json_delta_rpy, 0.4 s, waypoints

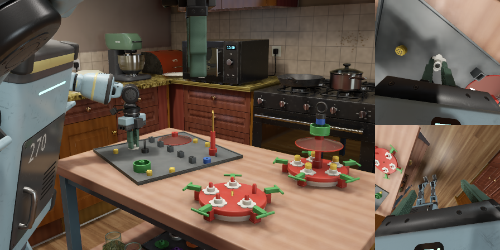R 422 -266 425, 0 0 -100, 0 -100 0, 110. L 205 632 25, 0 0 -100, 61 79 0, 19. Base. Camera 399 -795 473, 2 97 -25, 100 -2 -2

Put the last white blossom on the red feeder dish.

{"right": {"position": {"x": 0.0, "y": 0.1, "z": 0.2}}, "left": {"position": {"x": 16.6, "y": -21.1, "z": 55.8}, "rotation": {"roll": 0.0, "pitch": 0.0, "yaw": 0.8}, "grip": 0.16}, "base": {"forward": -0.1, "left": 0.1, "turn_left": 0.0}}
